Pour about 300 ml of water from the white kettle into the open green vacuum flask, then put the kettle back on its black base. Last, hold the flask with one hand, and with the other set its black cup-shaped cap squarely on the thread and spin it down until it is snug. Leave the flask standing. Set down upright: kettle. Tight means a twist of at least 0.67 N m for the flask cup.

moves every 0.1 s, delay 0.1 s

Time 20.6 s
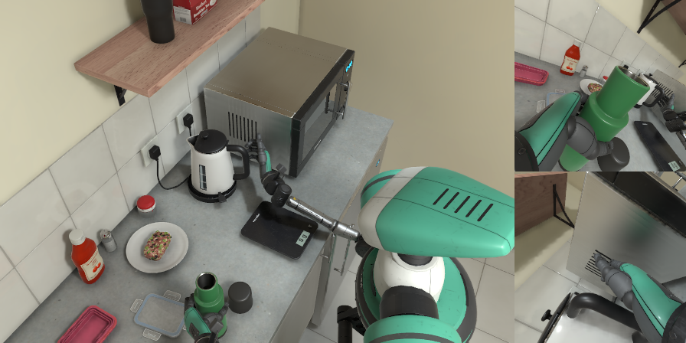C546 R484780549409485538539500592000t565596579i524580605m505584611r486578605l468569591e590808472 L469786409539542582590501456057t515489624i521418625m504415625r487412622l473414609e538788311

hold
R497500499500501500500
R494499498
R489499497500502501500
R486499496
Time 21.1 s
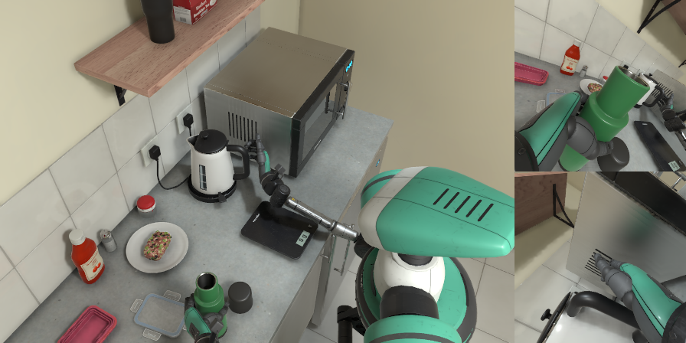C546 R483780549409485539540500592000t565596579i524580605m505584611r486578605l468569591e589808471 L469786409539542582590501456057t515489624i521418625m504415625r487412622l473414609e538788311

R484499495
R485498495i499492496m500491496r501492496l501494497
R488498494i499487493m500486492r501486493l501489493
R492499493i499487493m500486492r501487492l501490493
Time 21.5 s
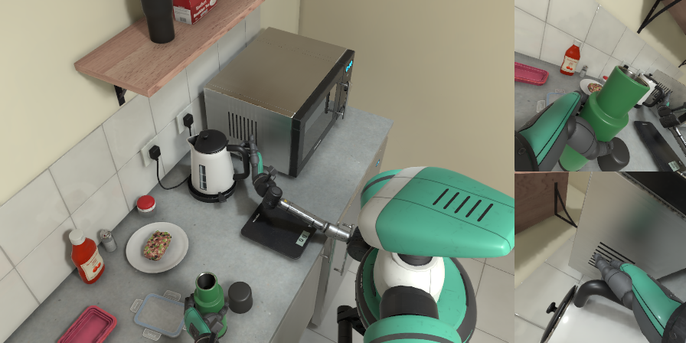C546 R477779548410484541541500591000t565596579i523578604m505582610r487576604l469567590e583808471 L469786409539542582590501456057t515489624i521418625m504415625r487412622l473414609e538788311

R496499492i500489491m500488491r500488491l501491492
R498500493i500491491m500489490r500490490l501493492
R500500494i500492490m500491489r500491490l501494491
R500500496i500493490m500492489r501493489l501495491
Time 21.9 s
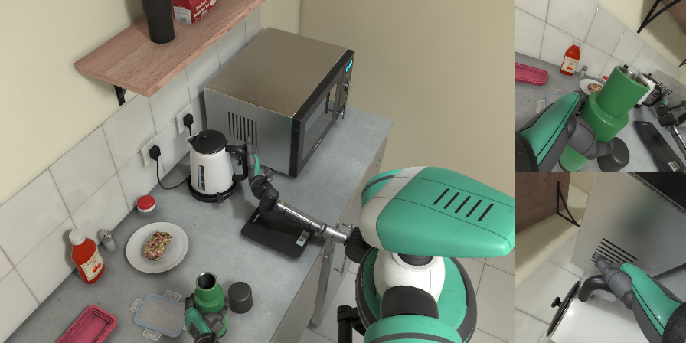C546 R474779545410484540541500591000t565596579i523562592m505564598r487559592l470554580e581808469 L469786409539542582590501456057t515489624i521418625m504415625r487412622l473414609e538788311

R500500498i500494490m500493489r501494489l500496491
Ri500498497m500493488r500494489l500500501
Ri500501502m500494488r500494488
Rm500494487r500495488
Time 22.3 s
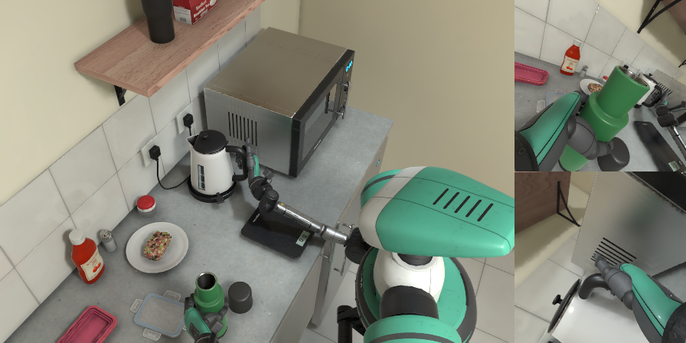C546 R474779544410485540541500591000t565595579i522555583m505554583r488550578l471549571e581808469 L469786409539542582590501456057t515489624i521418625m504415625r487412622l473414609e538788311

Ri500500499m500500499r500500499l500500499
R501499500m500500499r500500499l500499499
R501499501i500499498m500499498r500500499l500499499
Ri500498497m500499497l500499498
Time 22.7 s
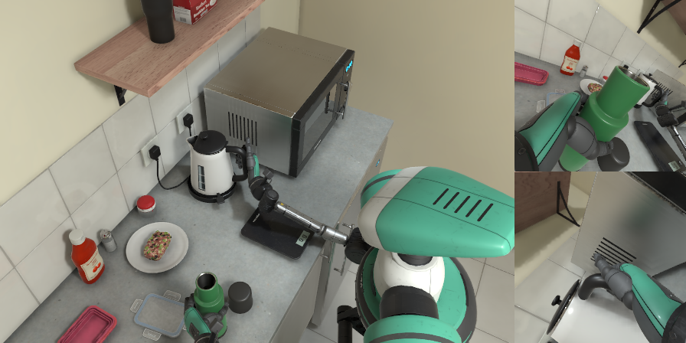C546 R474779544410485541541500591000t565595579i522556584m505551579r488547575l471550573e581808469 L469786409539542582590501456057t515489624i521418625m504415625r487412622l473414609e538788311

Ri500498496m500499496
R500499501i500498496r500499497l500499498 Lt502456488m500517496r501508499l502503501
R500499502500500501500m500499496l500499498
Ri500498496r500499497
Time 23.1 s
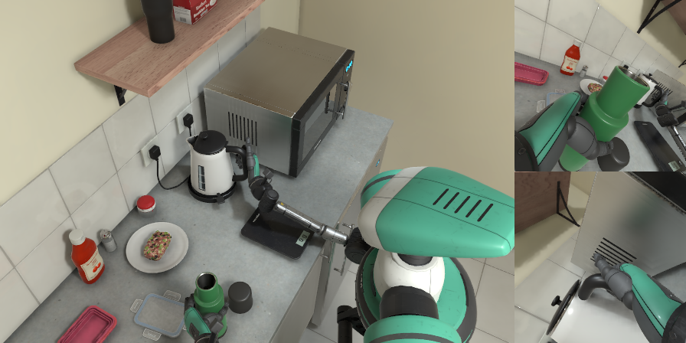C546 R474779544410485541541500591000t565595579i522555582m505551579r488547574l471549572e581808469 L469787409539542582590501456057t515489624i521418625m504415625r487412622l473414609e538788311

Rm500499496r500499497
R500499501l500499498 Lr501509500l501502500
Ri500498496m500499496r500499497
R500499501
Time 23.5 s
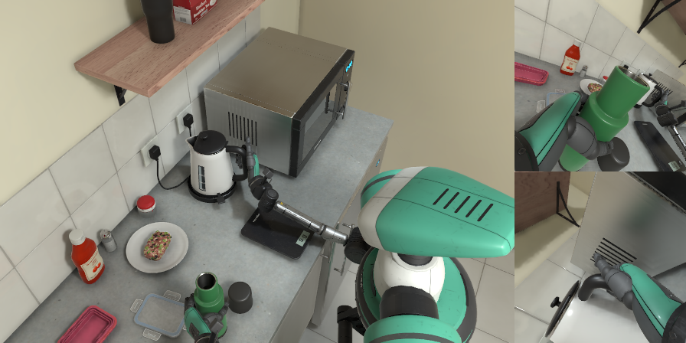C546 R474779545410485541541500591000t566595579i522554581m505550578r488546573l471548570e581808469 L469787409539542582590501456057t515489624i521418625m504415625r487412621l473414610e538788311

R501499501m500499496r500499497
R501499501
R501499501r500499497
Ri500498496m500499496
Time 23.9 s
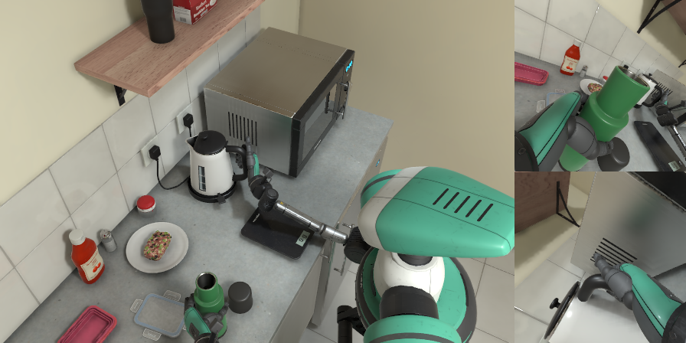C546 R474779545410485541541500591000t566595579i522553581m505549578r488545573l471547570e581808469 L469787409539542582590501456057t515489624i521418625m504415625r488412621l473414609e538788311

Rr500499496
R500499500
hold
Rl500499498
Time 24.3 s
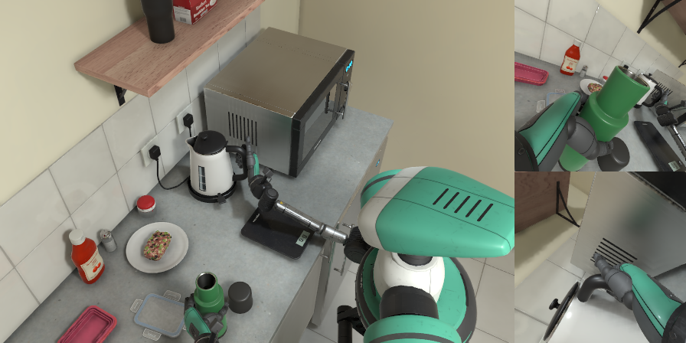C546 R474779545410485541541500591000t566595579i522553581m505549578r488545572l471547570e581808469 L469787409539542582590501456057t515489624i521418625m504415625r488412621l473414609e538788311

Rm500499496
hold
hold
R501498499m500499495
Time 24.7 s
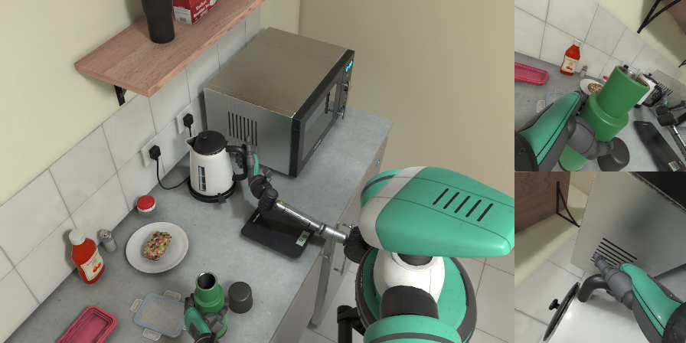C546 R474779546410484541542500591000t566595579i522553581m505549577r488544572l471547569e580808469 L469787409539542582590501456057t515489624i521418625m504415625r488412621l473414609e538788311

hold
hold
R501497499
R501495499
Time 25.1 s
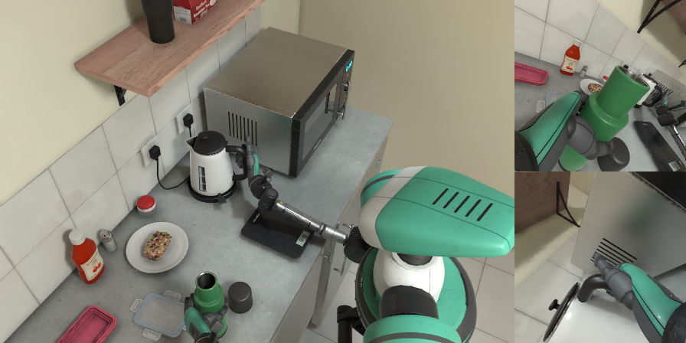C546 R474779546410484541541500591000t566595579i522553581m505548577r488544572l471546569e581808469 L469787409539542582590501456057t515489624i521418625m504415625r488412621l473414609e538788311

R500492500500500501500
R500489501e499499505
R501484501
R501479500500499502500i500499496
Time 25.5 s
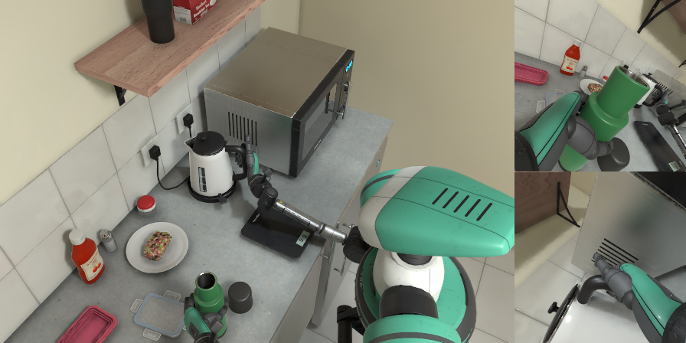C546 R474778546410485541542500591000t566595579i522552581m505548577r488544572l471546569e580808470 L468787410539542582590501456057t515489624i521418625m504415625r488412621l473414609e538788311

R501476500r500500496l500500498
R501475500i500499495m500500495
R501480500500500503500r500500496
R501486499l500500498
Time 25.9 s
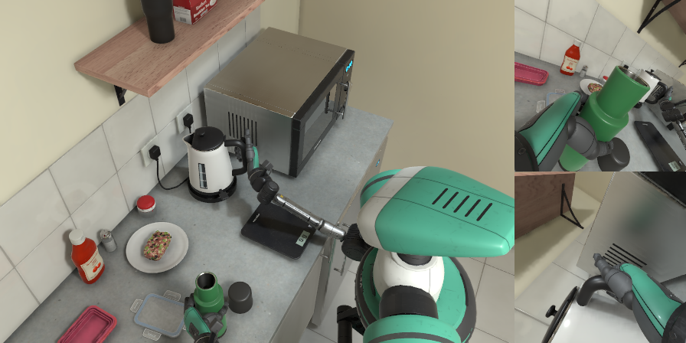C546 R474772546410485540541499591000t566595579i522551581m505547577r488543572l471546568e579807472 L468787410539542582590501456057t515489624i521418625m504415625r488412621l473414609e538788311

R501493499i500499495m500500495r500500496
hold
R502496499499500503500r500500496l500500498
Ri500499495m500500495
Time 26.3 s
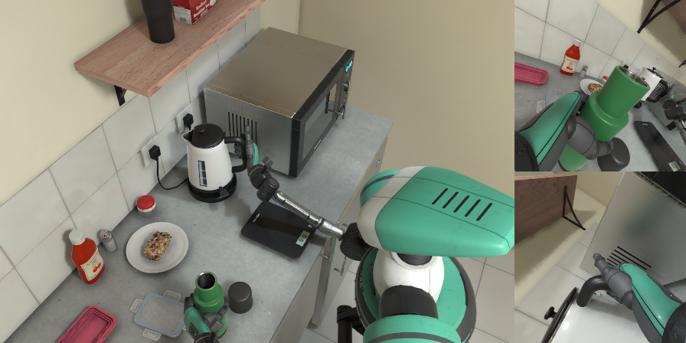C546 R474768546410484540541499591000t566595579i522550581m505546577r488543571l471545567e578807472 L468787410539542582590501456057t515489624i521418625m504415625r488412621l473414609e538788311

R501497499 Lt503456488r500508499l501503501
Rr500500496l500500498
R501494497499499502500e502500504
R501489494500497501500m500500494e506499510
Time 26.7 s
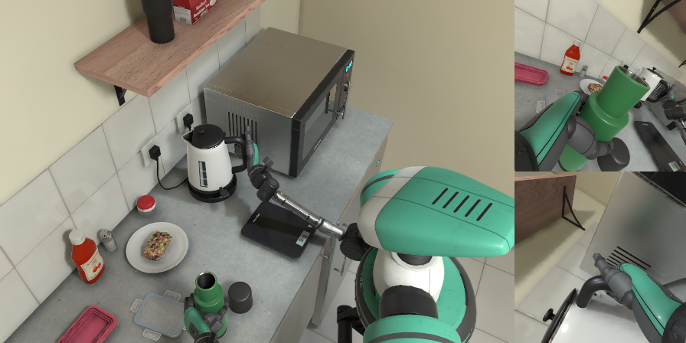C546 R474768546410483540541500591000t566595579i522550581m505546576r488542571l471545567e578807472 L468787410539542582590501456057t515489624i521418625m504415625r487412621l473414609e538788311

R501481488501494500500l500500498e511498514
R501473480501489498500r500500496e513497516
R501465474501486497500i500499495
R501461471502484497500l500500498
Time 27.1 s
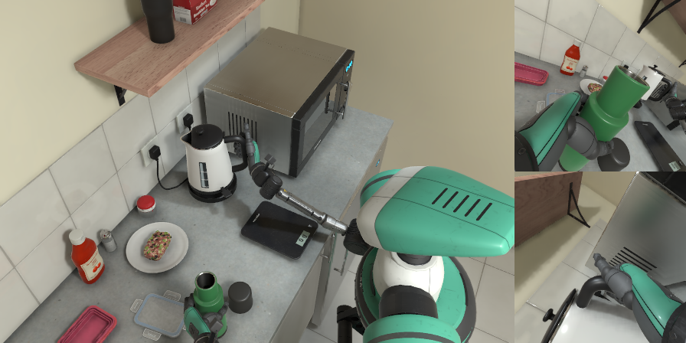C546 R473762542407485533534498594000t566595579i522550580m505545576r488542571l471544567e582806477 L468787410539542582590501456057t516489624i521418625m504415625r487412621l473414610e538788311

R500459471502483497500r500500496
R500460471502483497500l500500498e512483540
R500461470502483496500r500500496e510479542
R500460470503483496500e506476540
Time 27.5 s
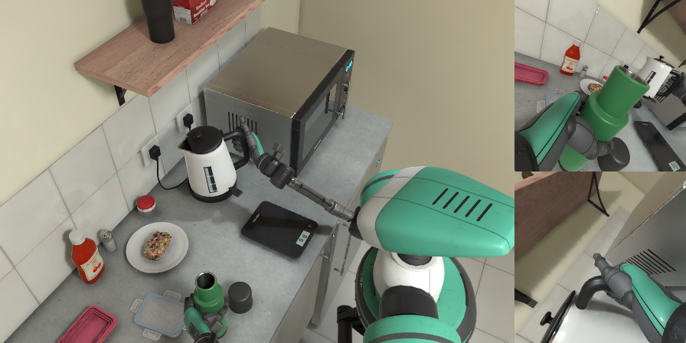C546 R473748530401491511512493599000t566595579i522549580m505545576r488541570l471544567e587802489 L469787409539542582590501456057t516489624i521418625m504415625r487412621l473414610e538788311

R500459471502483496500l500500498e501474537
R500459471502483496500r500501495e498471536
R500460472502483496500i501499494e495468535
R500460472502484496500m500501494e493466533
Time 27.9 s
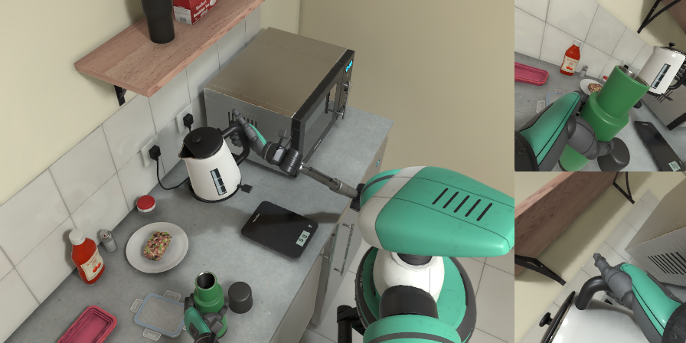C546 R472733517401499488488489599000t566595579i522549580m505545576r488540570l471543566e588792505 L469787409539542582590501456057t516489624i521418625m504415625r487412621l473414610e538788311

R499460472502484496500l500500498e491464530
R499461472502484496500r500501495e490462527 Lt501456488r501509500l501501500
R499465472502484496500m501501494e491463523
R499470472502484496500e491465518
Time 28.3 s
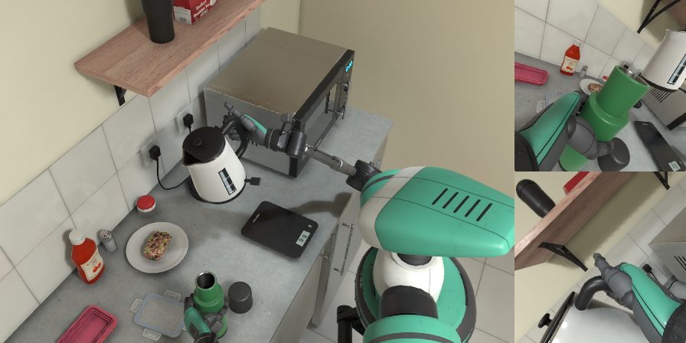C546 R471721506405505468468486594000t566595579i522548580m505544575r488540569l471543566e585777517 L469787410539542582590501456057t516489624i521418625m504415625r487412621l473414610e538788311

R499476471502484496500e492468514
R498482470503484496500m500501494r500501495e494471512
R498489468504484496500l500500498e493476509
R497495467504484497500e492482505
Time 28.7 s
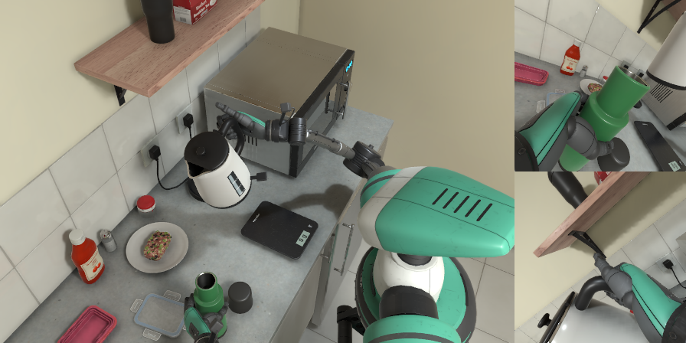C546 R470711491417515446445484582000t566595579i522548580m505544575r488540569l471543566e583765524 L469787409539542582590501456057t516489624i521418625m504415625r487412621l473413609e538788311

R496502465504485497500e491487503
R496508464505485497500e489492500
R495513464506485497500m500501494
R495516463506485498500
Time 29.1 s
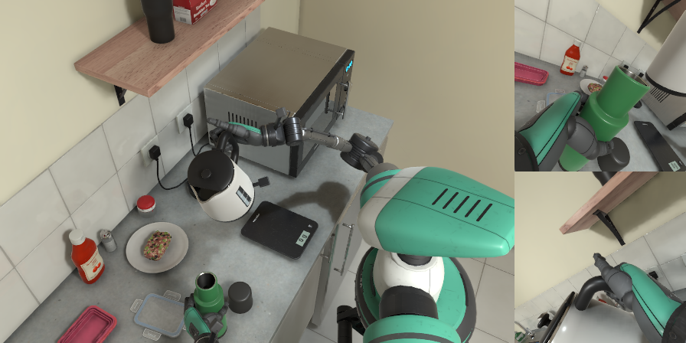C546 R469713476431524432428481566000t566595579i522548580m505544575r488540569l471542566e579759525 L469787409539542582590501456057t515489624i521418625m504415625r487412621l473413609e538788311

R495516464506486498500
R496514465506487498500r500501495l500500498
R496510469507490497500
R497507472509492497500
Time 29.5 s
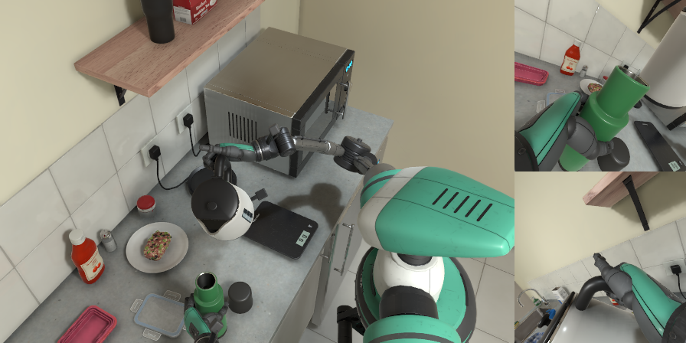C546 R467721460446533422416477549000t566595579i522548580m505544575r488540569l471542566e573761523 L469787409539542582590501456057t515489624i521418625m504415625r487412621l473413609e538788311

R498503476510495498500
R499499479510497498500
R500496481511499498500l500500497
R501494483512500498500
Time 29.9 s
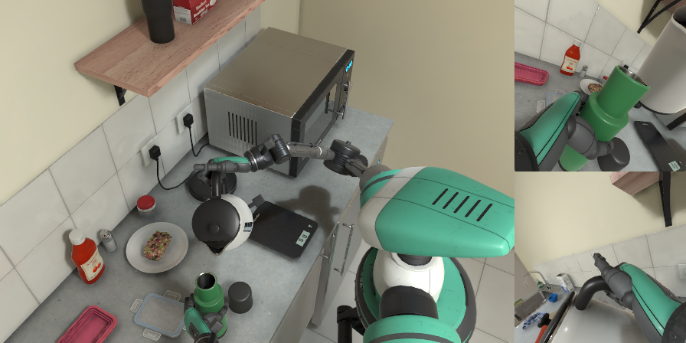C546 R466724450454545423411474538000t566595579i522548580m505544575r488540569l471542566e565761520 L469787409539542582590501456057t515489624i521418625m504415625r487412621l473413609e538788311

R501494484512500498500
R500494484512500498500
R500495484512500497500
R500494485512501497500
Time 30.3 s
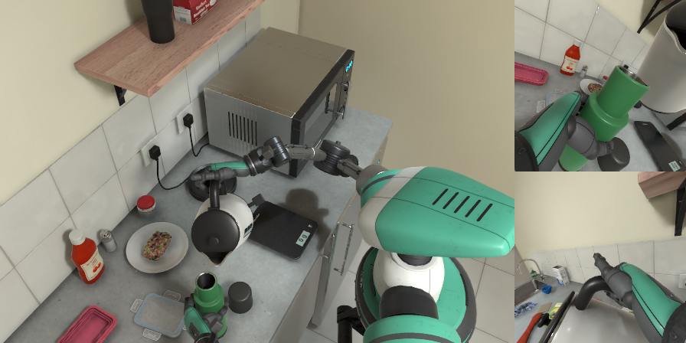C546 R466724443455557432411469533000t566595579i522548580m505544575r488540569l471541565e556758517 L469787409539542582590501456057t515489624i521418625m504415625r487412621l473413609e538788311

R501494487511501497500
R501494488510500497500
R501495490509500498500
R501495493507500498500
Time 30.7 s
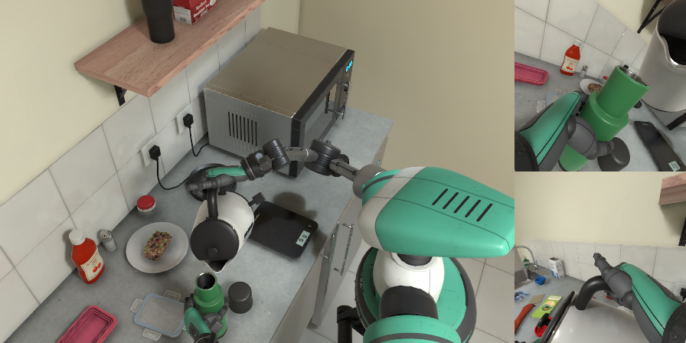C546 R465723438456567440410468530000t566595579i522548580m505544575r488540569l471541565e548754513 L468787409539542582590501456057t515489624i521418625m504415625r487412621l473413609e538788311

hold
R502496499
R502497500502500499500
hold
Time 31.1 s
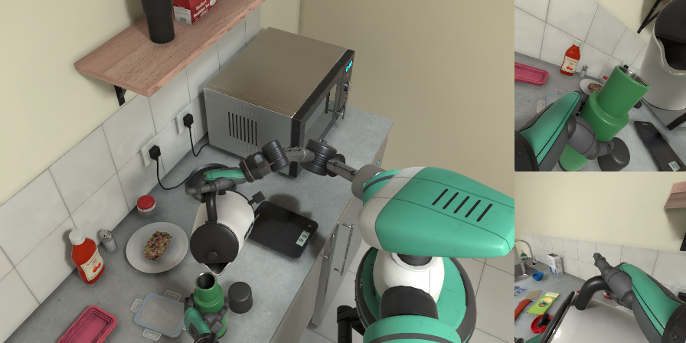C546 R465723436457571445410467528000t566595579i522548580m505544575r488540569l471541565e545752511 L469787409539542582590501456057t515489624i521418625m504415625r487412621l473413609e538788311

hold
hold
hold
R503497501
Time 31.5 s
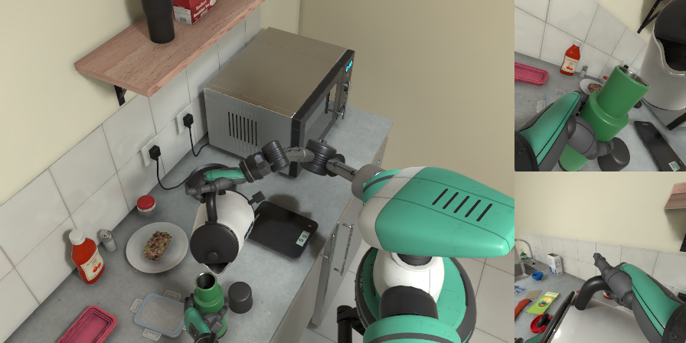C546 R465723436457572445410467527000t566595579i522548580m505544575r488540569l471541565e545752511 L468787409539542582590501456057t515489624i521418625m504415625r487412621l473413609e538788311

hold
hold
hold
hold
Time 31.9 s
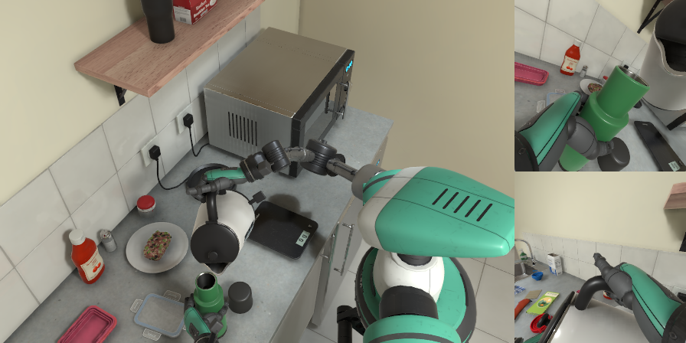C546 R465723436457572445410467527000t566595579i522548580m505544575r488540569l471541565e545752511 L469787409539542582590501456057t515489624i521418625m504415625r487412621l473413609e538788311

hold
hold
hold
hold
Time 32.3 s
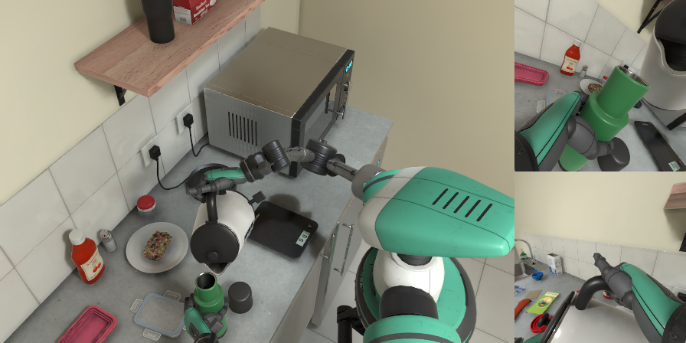C546 R465723436457572445410467527000t566595579i522548580m505544575r488540569l471541565e545752511 L469787409539542582590501456057t515489624i521418625m504415625r487412621l473413609e538788311

hold
hold
hold
R502497500502500499500
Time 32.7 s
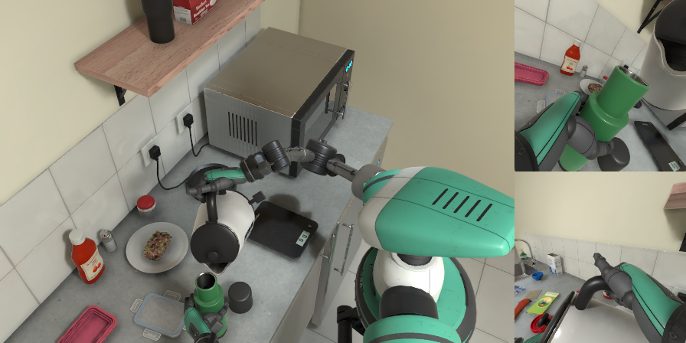C546 R465723436457572445410467527000t566595579i522548580m505544575r488540569l471541565e545752511 L469787409539542582590501456057t515489624i521418625m504415625r487412621l473413609e538788311

R501496499503500500500
R499496498504500501500
R497496498505500503500
R496496498506500503500
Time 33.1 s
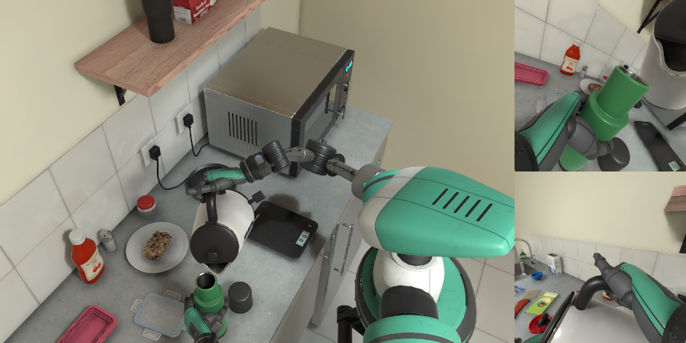C546 R465723436456572446410465527000t566595579i522548580m505544575r488540569l471541565e545751511 L469787409539542582590501456057t515489624i521418625m504415625r487412621l473413609e538788311

R496496497506500504500
R496495497506501503500
R497496496506501503500
R499495496506500502500
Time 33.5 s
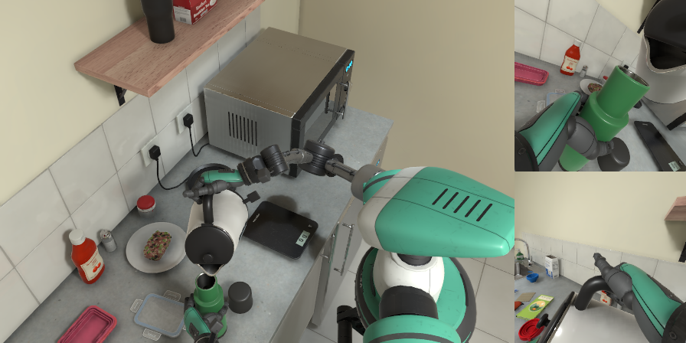C546 R462722435452572451412459525000t566595579i522548580m505544575r488539569l471541565e543751510 L468787409539542582590501456057t515489624i521418625m504415625r487412621l473413609e538788311

R500494495506500501500r500501495
R500493495506500500500
R501494494507500499500
R502494495507500499500 Lt500456488r501508499
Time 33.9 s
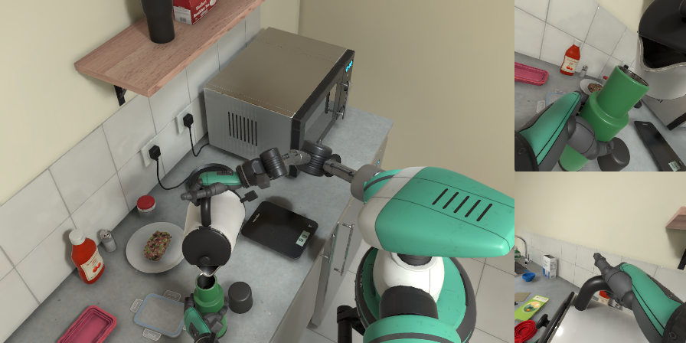C546 R461721433449574456414454522000t566596579i522548580m505544575r488539569l471541565e541750508 L469787409539542582590501456057t515489624i521418625m504415625r487412621l473413609e538788311

R502493495506500499500
R502494496505500499500m500501494
R502495497
hold
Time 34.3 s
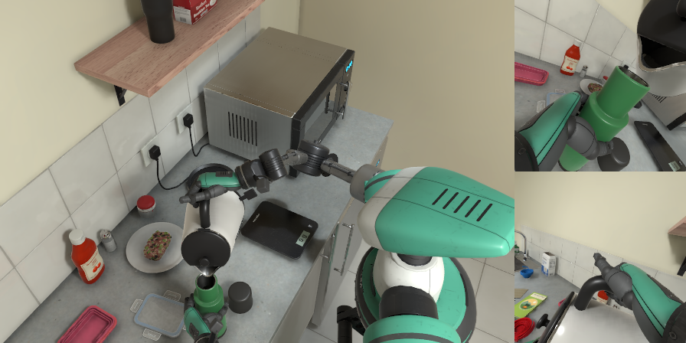C546 R461720431449577461414453519000t566596578i522548580m505544575r488539569l471541565e539747506 L468787409539542582590501456057t515489624i521418625m504415625r488412621l473413609e538788311

hold
hold
hold
hold
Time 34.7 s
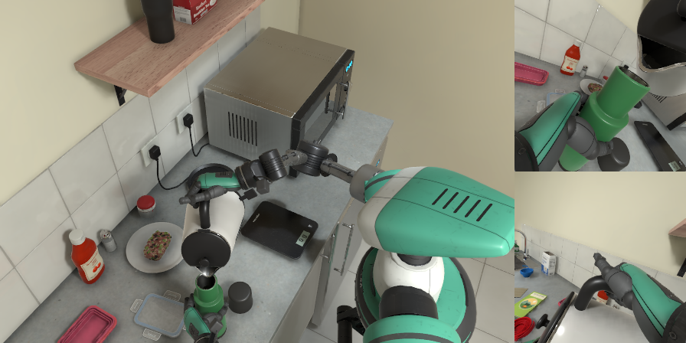C546 R461720431449577461414453519000t566596578i522548580m505543575r488539569l471541565e538747506 L468787409539542582590501456057t515489624i521418625m504415625r488412621l473413609e538788311

hold
hold
hold
hold
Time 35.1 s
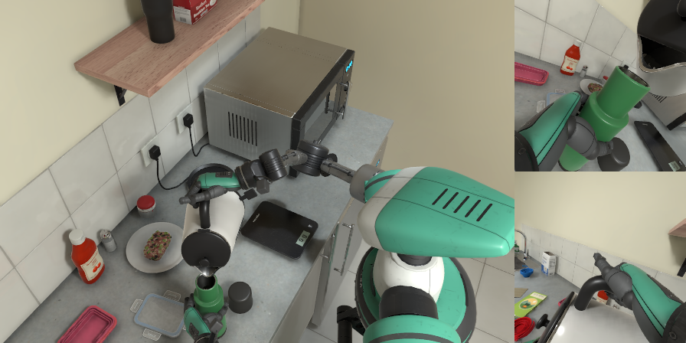C546 R461720431449577461414453519000t566596578i522548580m505543575r488539569l471541565e538747506 L468787409539542582590501456057t515489624i521418625m504415625r488412621l473413609e538788311

Lt502456488m501517495
hold
hold
hold
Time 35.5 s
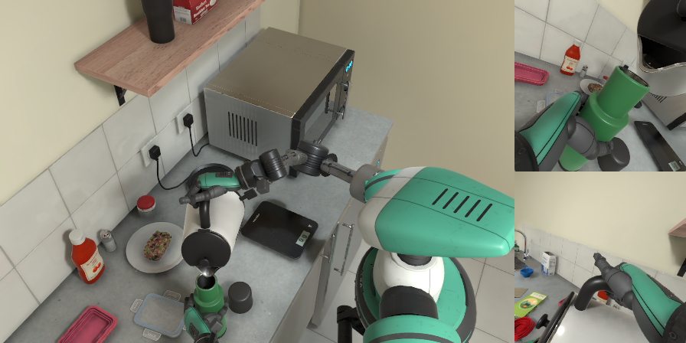C546 R461720431449577461414453519000t566596578i522548580m505543575r488539569l471541565e538747506 L468787409539542582590501456057t515489624i521418625m505415625r488412621l473413609e538788311

hold
hold
hold
hold
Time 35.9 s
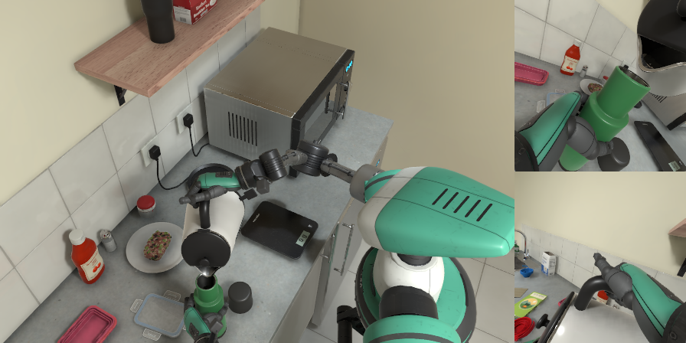C546 R461720431449577461414453519000t566596578i522548580m505543575r488539569l471541565e538747506 L468787409539542582590501456057t515489624i521418625m505415625r488412621l473413609e538788311

hold
hold
hold
hold
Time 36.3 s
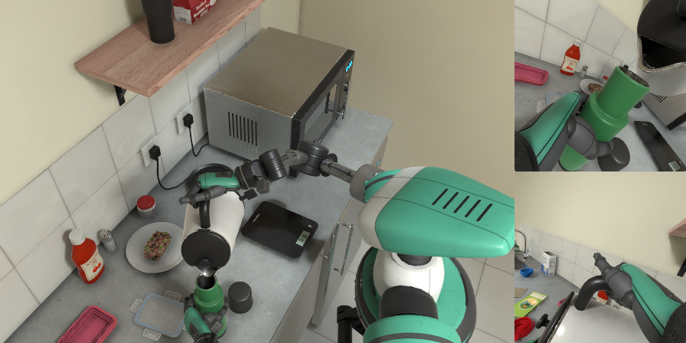C546 R461720431449577461414453519000t566596578i522548580m505543575r488539569l471541565e538747506 L468787409539542582590501456057t515489624i521418625m505415625r488412621l473413609e538788311

hold
Lt503456489r500509500
hold
R502496500503500500500
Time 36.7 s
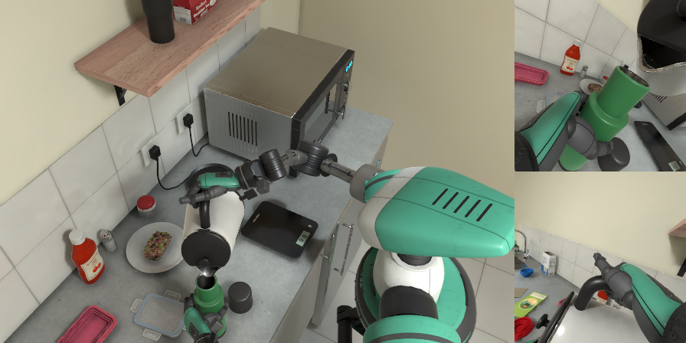C546 R461720431449577461414453519000t566596578i522548580m505543575r488539569l471541565e538747506 L468787409539542582590501456057t515489624i521418625m505415625r488412621l473413609e538788311

R501496500504501501500
R501495499505501501500
R501495497
R502494497504500499500
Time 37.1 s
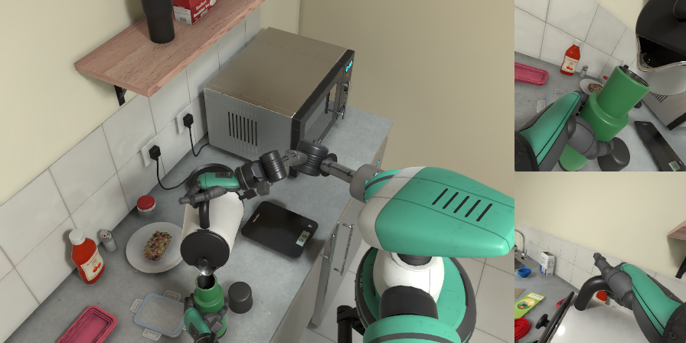C546 R460720431448577463415451519000t566596578i522548579m505543575r488539569l471541565e538747506 L468787409539542582590501456057t515489624i521418625m505415625r487412621l473413609e538788311

R502495496505500499500
R502495497505500499500
R502495496505500499500
R502494497
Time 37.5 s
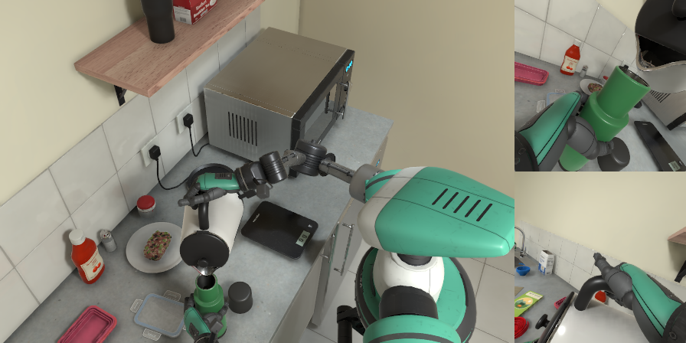C546 R460719430448578466415450517000t566596578i522548579m505543575r488539569l471541565e536745504 L468787409539542582590501456057t515489624i521418625m505415625r487412621l473413609e538788311

R502494496504500499500
R502495497505500499500
R502495496505500499500
R502495496505500499500
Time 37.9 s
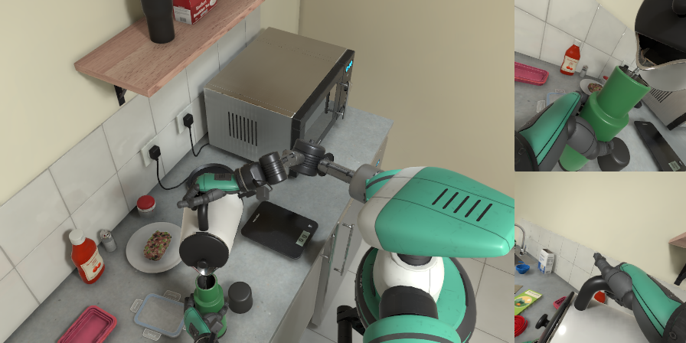C546 R460718428448579469415450515000t566596578i522548579m505543575r488539569l471541565e535744503 L468787409539542582590501456057t515489624i521418625m505415625r487412621l473413609e538788311

R502495496
R502495497505500499500
R503495497505500499500
R503495496505500499500
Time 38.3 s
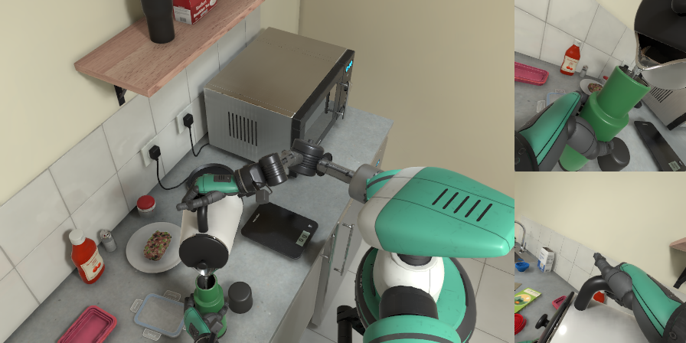C546 R460718427448581472415449513000t566596578i522548579m505543575r488539569l471541565e534742501 L468787409539542582590501456057t515489624i521418625m505415625r487412621l473413609e538788311

R502495496504500499500
R502495496504500499500
R502495497505500499500
R502496497505500499500
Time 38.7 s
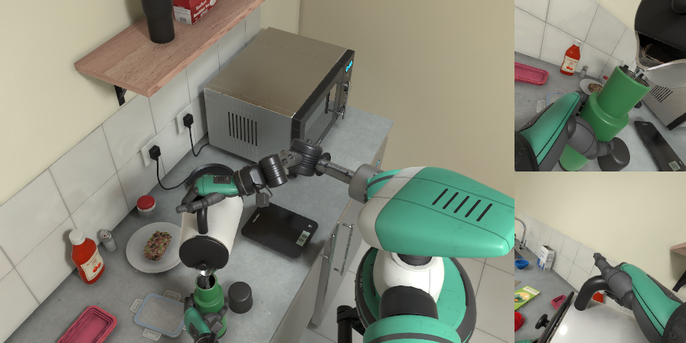C546 R460717426448581474415449511000t566596578i522548579m505543575r488539569l471541565e532741500 L468787409539542582590501456057t515489624i521418625m505415625r487412621l473413609e538788311

R502495496505500499500
R502495496505500499500
R502495496
R502496496504500499500
